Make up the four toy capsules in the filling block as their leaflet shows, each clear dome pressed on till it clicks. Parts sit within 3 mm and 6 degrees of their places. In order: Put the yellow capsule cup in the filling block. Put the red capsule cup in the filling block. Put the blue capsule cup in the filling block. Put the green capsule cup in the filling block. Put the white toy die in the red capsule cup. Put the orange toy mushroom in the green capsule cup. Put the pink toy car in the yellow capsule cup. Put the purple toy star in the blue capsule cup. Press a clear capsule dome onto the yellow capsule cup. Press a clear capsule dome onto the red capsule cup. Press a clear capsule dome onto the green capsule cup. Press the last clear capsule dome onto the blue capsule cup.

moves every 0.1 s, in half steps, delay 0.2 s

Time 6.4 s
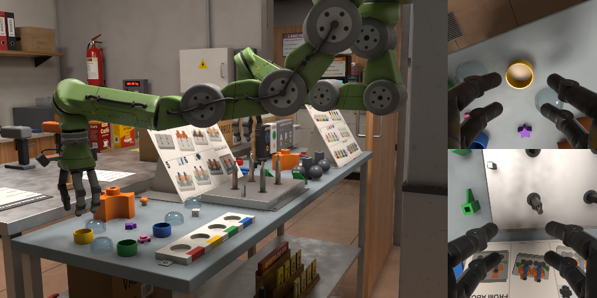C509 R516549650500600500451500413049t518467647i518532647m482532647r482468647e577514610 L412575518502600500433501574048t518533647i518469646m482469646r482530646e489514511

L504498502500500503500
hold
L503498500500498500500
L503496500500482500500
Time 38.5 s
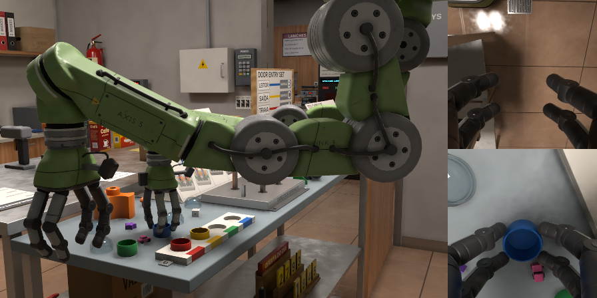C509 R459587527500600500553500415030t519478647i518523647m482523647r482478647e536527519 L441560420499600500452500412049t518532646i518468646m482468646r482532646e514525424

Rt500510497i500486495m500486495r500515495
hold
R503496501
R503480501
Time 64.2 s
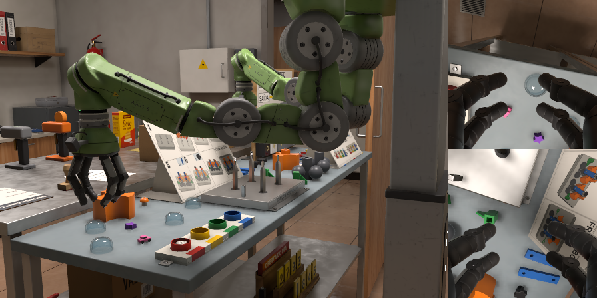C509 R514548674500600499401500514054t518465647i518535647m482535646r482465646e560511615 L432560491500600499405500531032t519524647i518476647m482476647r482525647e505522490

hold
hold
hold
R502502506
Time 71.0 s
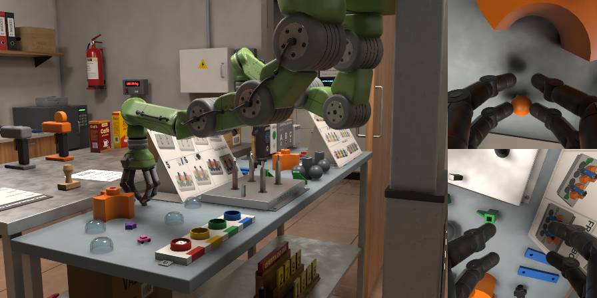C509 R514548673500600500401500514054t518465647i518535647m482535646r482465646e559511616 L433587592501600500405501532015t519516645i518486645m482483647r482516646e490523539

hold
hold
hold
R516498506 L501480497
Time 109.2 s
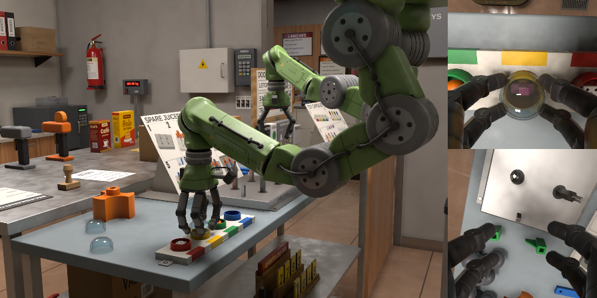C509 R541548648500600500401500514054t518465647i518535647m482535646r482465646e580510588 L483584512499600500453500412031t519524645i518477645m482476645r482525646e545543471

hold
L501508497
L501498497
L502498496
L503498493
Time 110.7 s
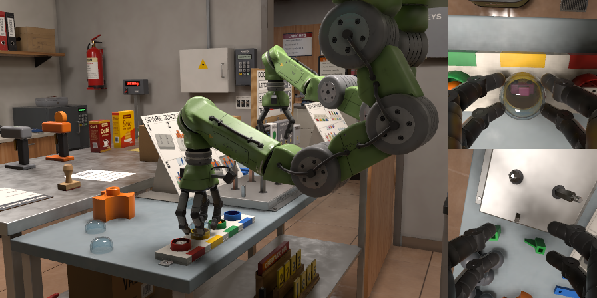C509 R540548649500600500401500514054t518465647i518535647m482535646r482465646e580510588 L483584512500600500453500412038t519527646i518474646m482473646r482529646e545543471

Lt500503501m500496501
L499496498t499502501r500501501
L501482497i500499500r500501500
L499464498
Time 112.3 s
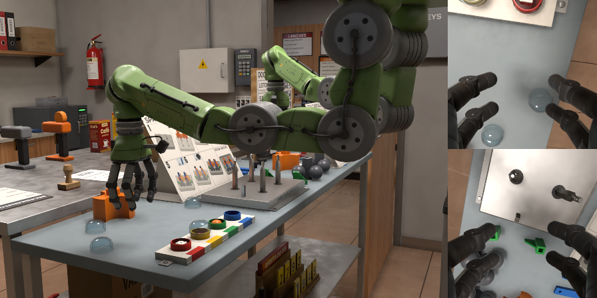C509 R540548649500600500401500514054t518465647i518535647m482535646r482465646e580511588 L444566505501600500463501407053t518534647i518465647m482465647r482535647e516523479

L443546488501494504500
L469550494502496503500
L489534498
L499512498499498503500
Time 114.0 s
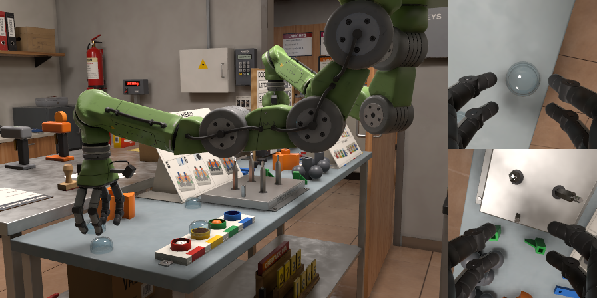C509 R540548649500600500401500514054t518465647i518535647m482535646r482465646e580511588 L428580503501600500469500405053t518534647i518465647m482465647r482535647e501525480

L502534499501500502500t500491500i500508500m500509500r500491500
L502524499t500487500i500512500m500512500r500488500
L503512498t500489500i500512500m500512500r500488500
Lt500496499i500505499m500506499r500494499
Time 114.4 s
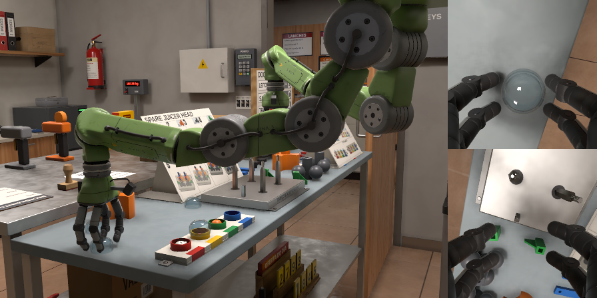C509 R540548649500600500401500514054t518465647i518535647m482535646r482465646e580511588 L428589503500600500469500405043t518529647i518470647m482470647r482530647e502529480

Lt500494497i500509497m500510497r500491497
Lt500490496i500515495m500515495r500486495
hold
Li500513496
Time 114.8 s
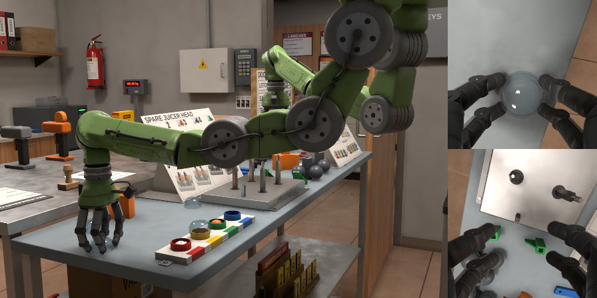C509 R540548649500600500401500514054t518465647i518535647m482535646r482465646e580511588 L428590503500600500469500405034t518524647i518475647m482475647r482525647e502530480

hold
hold
hold
L502496499
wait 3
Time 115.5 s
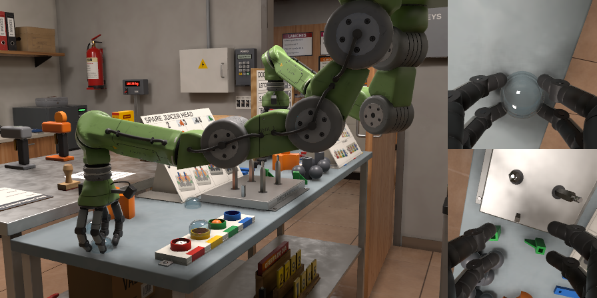C509 R540548649500600500401500514054t518465647i518535647m482535646r482465646e580511588 L428590503500600500469500405031t518523646i518476646m482476646r482524646e502530480

R481502479 L503480498
R456504457 L503458498500498500500
R438506440 L508434497500488500500
R429506434 L518420495502476499500
R424508431 L544420490502464499500
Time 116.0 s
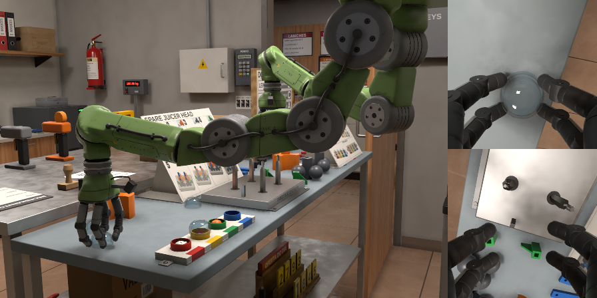C509 R535549645500600500401500514054t518465647i518535647m482535646r482465646e579512586 L428586503500600500470500405031t518523646i518476646m482476646r482524646e502529480

R426508429e465508477 L571434483499458498500e520496494
R426508429 L591458482499456498500
R427508431 L601476482500456500500
R427508431 L605492480499454498500
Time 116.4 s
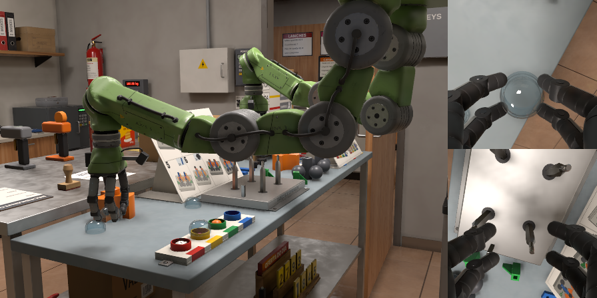C509 R519551631501600500401501514054t518465647i518535647m482535646r482465646e572514581 L437570501500600500493500400031t518523646i518476646m482476646r482524646e508527478

R424508431 L605500480501454497500
R424508431 L602512479501456497500
R424510431 L594520482499458496500
R425512432 L573534487499462496500
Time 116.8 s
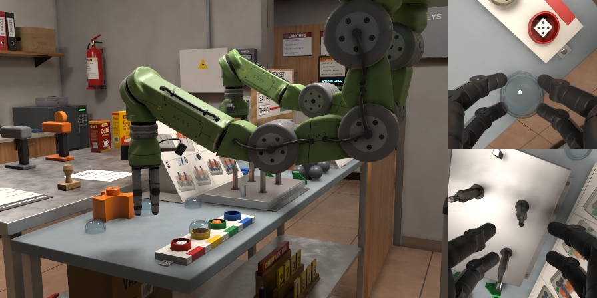C509 R505552618501600500401501514054t518465647i518535647m482535646r482465646e563516576 L455567498499600500521501402031t518523646i518476646m482476646r482524646e527532473

R425516432 L549542491499470498500
R427528436501498502500 L525530495499482498500
R432542439 L509512499
R445558450
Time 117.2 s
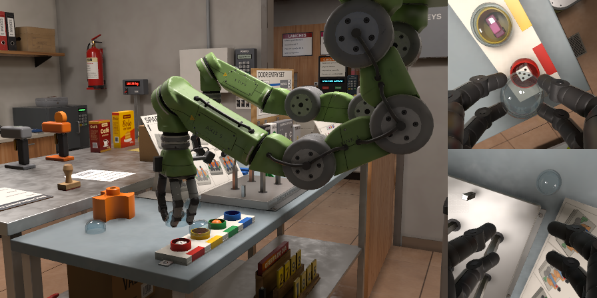C509 R486556602501600500401501514054t518465647i518535647m482535646r482465646e552518572 L473574494499600501550501414031t518523646i518476646m482476646r482524646e541540469

R460570462
R478574479
R492566491
R502540499
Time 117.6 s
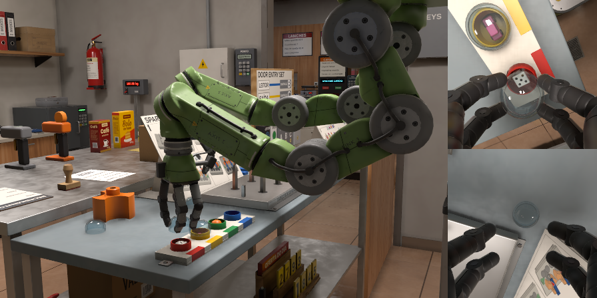C509 R473567591501600501401501514054t518465647i518535647m482535646r482465646e544525568 L474575494500600500553500415031t518523646i518476646m482476646r482524646e542541468

hold
hold
hold
L502498499
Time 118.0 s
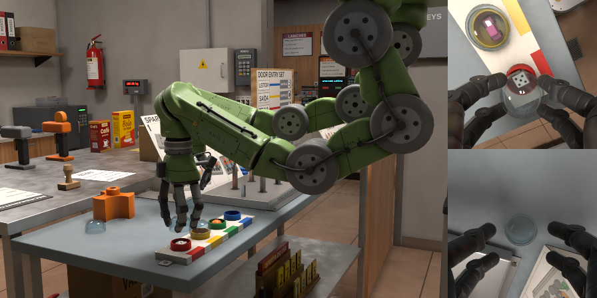C509 R472577589501600501401501513054t518465647i518535647m482535646r482465646e544529567 L474575494500600500553500415031t518523646i518476646m482476646r482524646e542541468

hold
R502498503
hold
hold
hold
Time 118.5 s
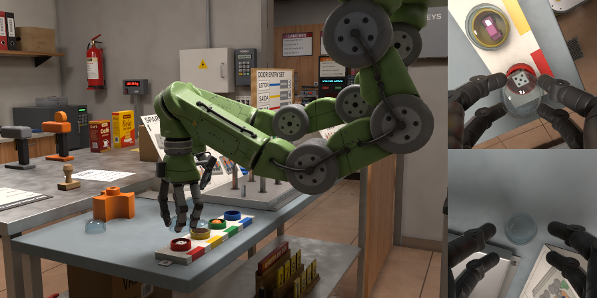C509 R472577590500600501401500513054t518465647i518535647m482535646r482465646e544530567 L474575494500600500553500415031t518523646i518476646m482476646r482524646e542541468

R504498499498500501500 L503514501
L503528501e502514499
L501528502e503508501
L501520502
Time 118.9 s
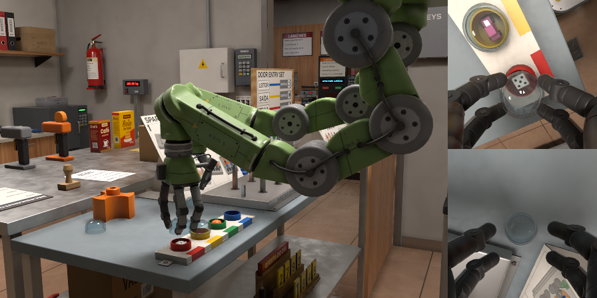C509 R472577590500600500401500513054t518465647i518535647m482535646r482465646e544530568 L474578494500600500553500415031t518523646i518476646m482476646r482524646e542542468

L503514501
R503502501t500503500i500497500m500497500r500503500 L503510501
R504522502i500495499m500495499r500505499 L503510501e498500501
R506542506t500502500i500498500m500498500r500502500 L503510501e502496499
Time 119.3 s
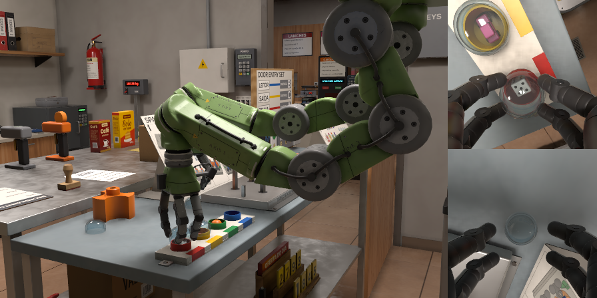C509 R472577590500600500401500513054t518465647i518535647m482535646r482465646e544530568 L474582494500600500553500415032t518523646i518476646m482476646r482525646e543544468

R506550506t500503500i500495500m500496500r500504500 L502512499e503496498
R504544502t500501500i500501500m500501501r500499501 L502514499
R503532501i500501500 L503520498
R500524500t500499500 L503522498
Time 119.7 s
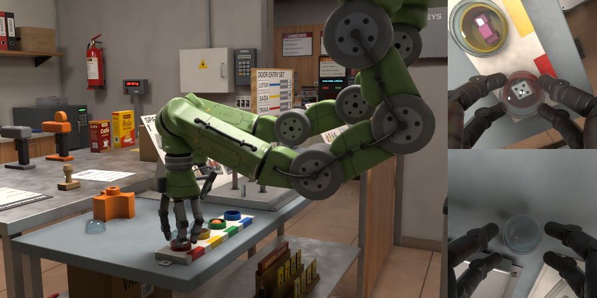C509 R473585591500600500401500513046t518469647i518530647m482531646r482469646e545533568 L474584494500600500553501415032t518523646i518476646m482476646r482525646e543543468

R499514498 L503522498
hold
hold
Rt500503500i500497500m500497500r500503500
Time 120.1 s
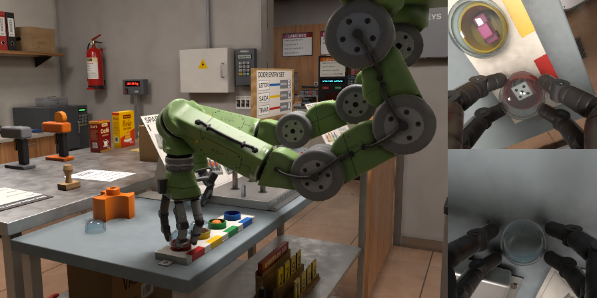C509 R473590591500600500401500514048t518468647i518532647m482532647r482468647e546535568 L474584494499600501553501415032t518523646i518476645m482476646r482525646e543544468

R500500500t500508500i500492500m500491500r500509500
Rt500503500i500498500m500498500r500502500
Rt500505499i500493499m500492498r500508498
Rt500508498i500487497m500487497r500513497
Rt500511497i500483495m500483495r500517495
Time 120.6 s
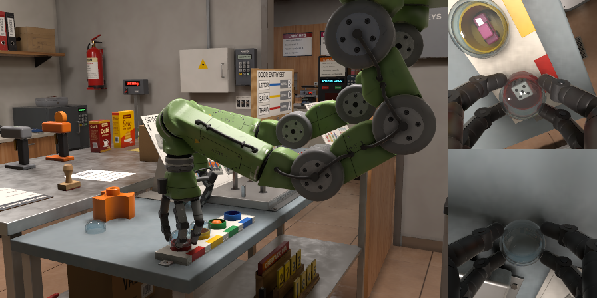C509 R473590591500600500401500513038t518473647i518527647m482527647r482473647e546535568 L474584494499600501553501415032t518524646i518476645m482476646r482525646e543544468

Ri500486496
Rm500487496
hold
hold
Rm500487496
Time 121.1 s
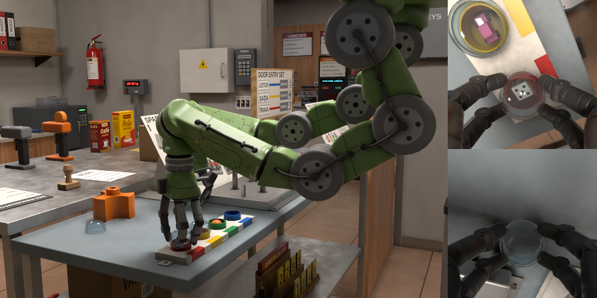C509 R473590591500600500401500513031t518476646i518524646m482523646r482476646e546535568 L474584494499600501553501415032t518524646i518476645m482476646r482525646e543544468

hold
R496502498
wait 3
L502508499
L502498499
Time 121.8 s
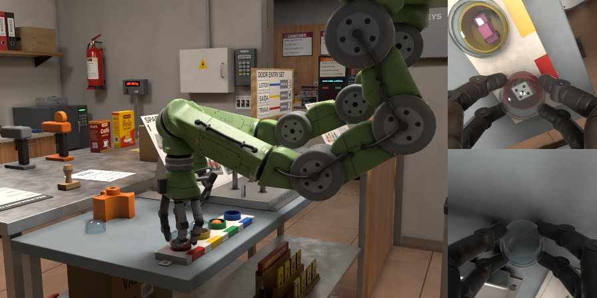C509 R472590591500600500401500513031t518476646i518524646m482523646r482476646e545535568 L474584494499600501553501415032t518524646i518476645m482476646r482525646e543544468

L499496498
L498498497
hold
L502500496t500493498i500510497m500510497r500489497
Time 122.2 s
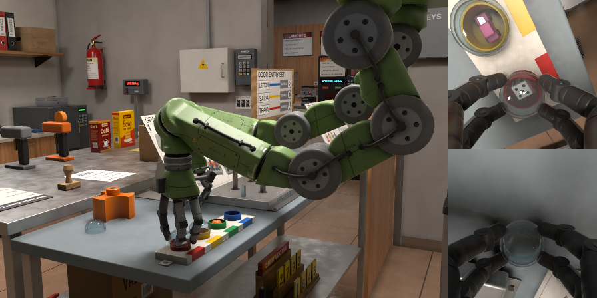C509 R472590591500600500401500513031t518476646i518523646m482523646r482476646e546535568 L473584494500600500553500415032t518524646i518476646m482476646r482525646e543543468

Lt500498499i500503499m500504499r500496499
Lt500501500i500499500m500499500r500501500
Lt500502500r500502500
Lt500502500i500499500m500499500r500502500
Lt500503500i500498500m500498500r500503500
Lt500506500i500494500m500494500r500506500
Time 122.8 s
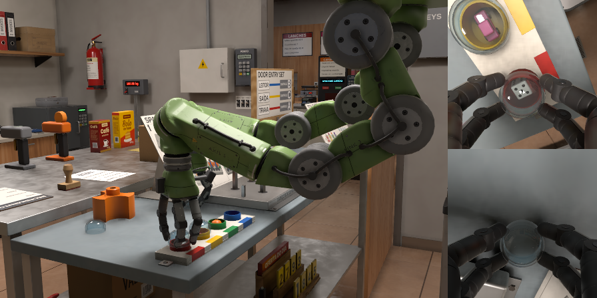C509 R472590591500600500401500513031t518476646i518524646m482523646r482476646e546535568 L473584494500600500553500415036t519526646i518474646m482474646r482527646e543543468

Lt500507500i500491500m500492500r500506500
hold
Lt500503500i500497500r500503500
R503496501 L503496501t500502500
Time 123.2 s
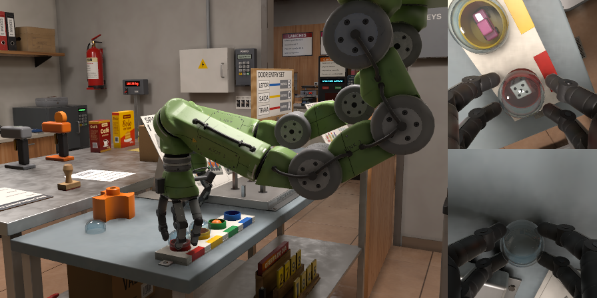C509 R472590591500600500401500513031t518476646i518524646m482523646r482476646e546535568 L473584494500600500553500415047t519531646i518469646m482469646r482532646e543543468

R503480501 L503480501i500500501
R502460499 L502458499
R504434495500496500500 L497432492500496500500
R508416487500492500500 L490416485500492500500
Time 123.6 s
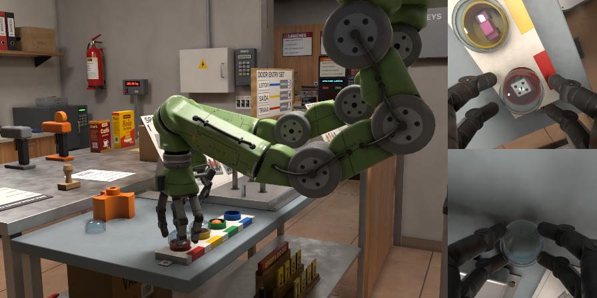C509 R472587591500600500401500513031t518476646i518524646m482523646r482476646e546534568 L473581494500600500553500415054t519535646i518465646m482466646r482534646e543542468

R514412467500490500500 L468420471500490500500
R522422444500488500500 L449434453500490500500
R528440423499488498500 L445456429500490500500
R530460409499488498500 L452474412500490500500
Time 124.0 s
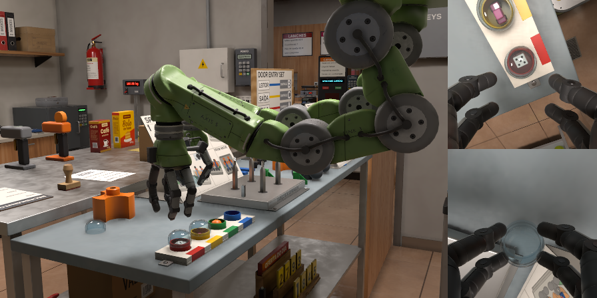C509 R474571586499600500400499508031t518476646i518524646m482523646r482476646e546530566 L468565489500600500558500418054t519535646i518465647m482466646r482534646e539531468

R533478403499486498500 L464488404498490501500
R537490400499486498500 L476494403498490501500
R538496399499488498500 L483498415498492501500
R538500399499488498500 L486500432498494501500
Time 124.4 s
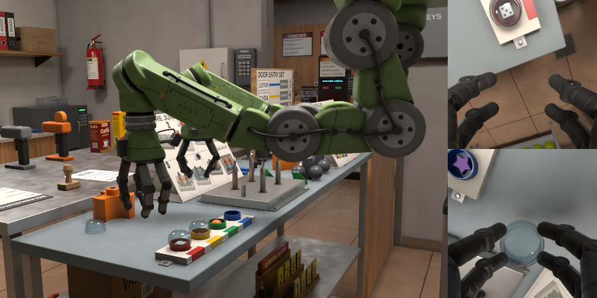C509 R480563567499600500400499498031t518476646i518524646m482523646r482476646e551528558 L458560471501600501563500423054t519535646i518465647m482466646r482534646e531525465

R538506402499486498500 L491500462498496501500
R534512404499486498500
R533522410499488498500
R532534418499488498500 L504498502
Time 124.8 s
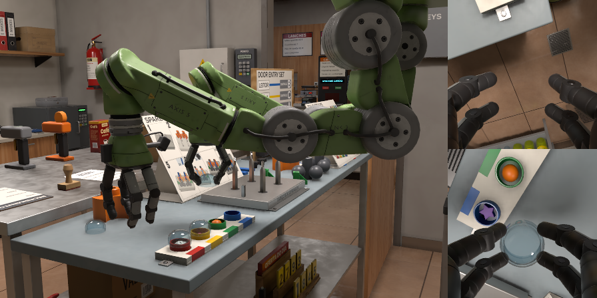C509 R487564546499600500401499488031t518476646i518524646m482523646r482476646e558530549 L455560459501600501567500425054t519535646i518465647m482466646r482534646e527524461

R524548443499490498500
R513554469500492500500
R507536488498494501500
hold
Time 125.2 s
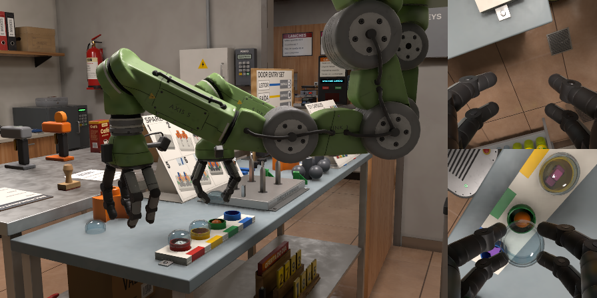C509 R492572531500600500402500481031t518476646i518524646m482523646r482476646e563536542 L455560459500600500566500425054t519535646i518465647m482466646r482534646e528524461

hold
hold
hold
hold
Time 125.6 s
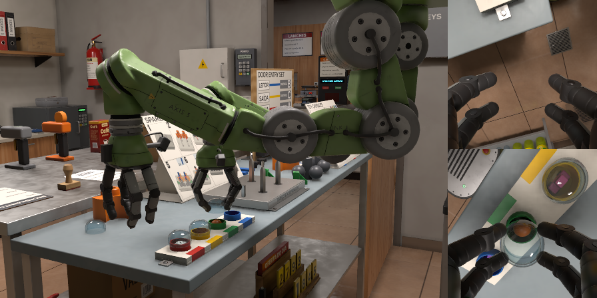C509 R492576530500600500402500479031t518476646i518524646m482523646r482476646e564540542 L455560459500600500566500425054t519535646i518465647m482466646r482534646e528524461

hold
R504498502 L502498503
hold
L504498502
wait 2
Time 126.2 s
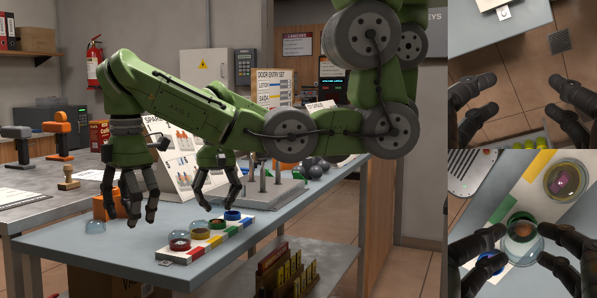C509 R492576530500600499402500479031t518476646i518524646m482523646r482476646e564540542 L455560459500600500566500425054t519535646i518465647m482466646r482534646e528524461

R503514501500502500500
R503528498e501514502
R503528498e503510501
R502520499e503504501
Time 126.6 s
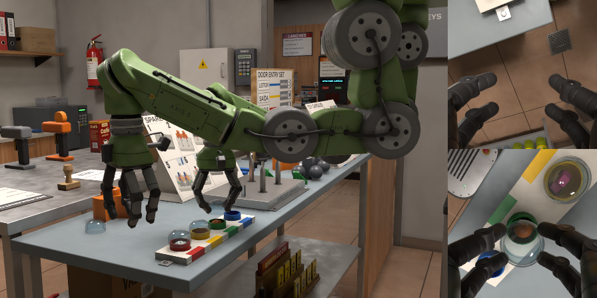C509 R492578530500600500402500479031t518476646i518524646m482523646r482476646e564541542 L455560459500600500566500425054t519535646i518465647m482466646r482534646e528524461

R503512501e501502502
R503510501e501502502
R503510501e501504502
R503512501e500504500
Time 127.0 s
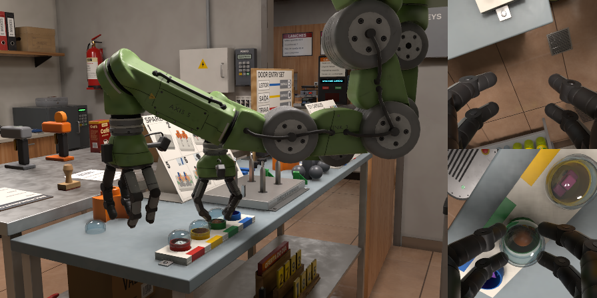C509 R492582529500600500402500479032t519476646i518524646m482524646r482476646e565542542 L455560459500600500566500425054t519535646i518465647m482466646r482534646e528524461

R503512501
R504514502
R504520502
R504526502
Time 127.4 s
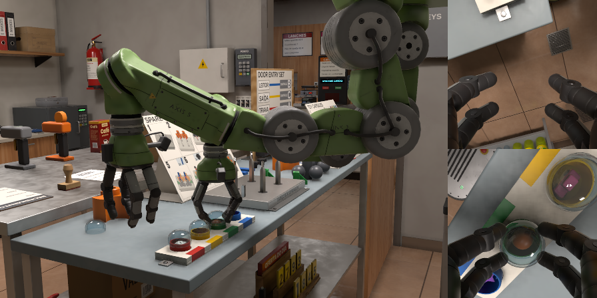C509 R492583529499600499402499479032t519476646i518524646m482524646r482475646e565543542 L455560459500600500566500425054t519535646i518465647m482466646r482534646e528524461

hold
hold
R503508501
R503496501
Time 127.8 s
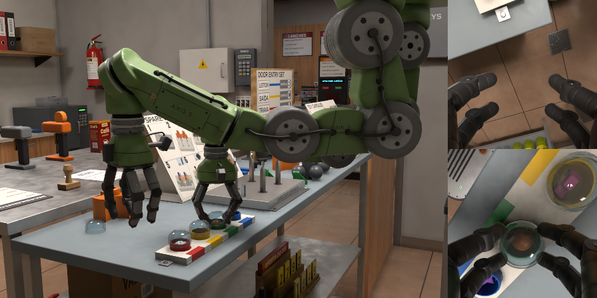C509 R492584529499600499402499480032t519476646i518523645m482523645r482475645e565543542 L456560459500600500566500425054t519535646i518465647m482466646r482534646e527524461

R504496499
hold
R507498500
Rt500507498i500490497m500490497r500511497
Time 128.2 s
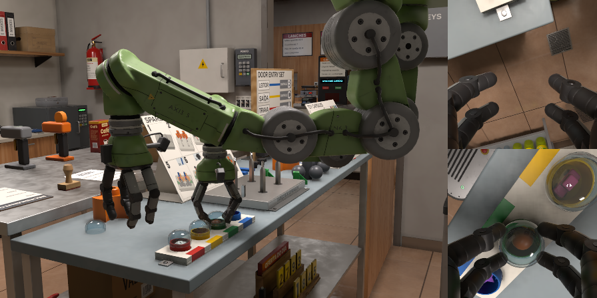C509 R492584529500600500402500479032t519476646i518524646m482523646r482475646e565543542 L455561459500600500566500425054t519535646i518465647m482466646r482534646e527524461

Rt500502499i500496499m500496499r500504499
Rt500499500i500501500m500501500r500499500
Rt500498500i500501500m500501500r500499500
Rt500498500i500501500m500501500r500498500
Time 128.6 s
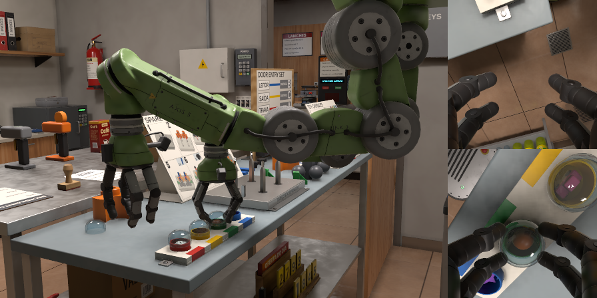C509 R492583529500600500402500479034t519475646i518525646m482524646r482474646e566543542 L455560459500600500567500425054t519535646i518465647m482466646r482534646e528524461

Rt500498500i500502500m500502500r500498500
Rt500494500i500506500m500507500r500494500
Rt500493500i500509500m500510500r500493500
Ri500507501m500507501
Rt500497501r500497501
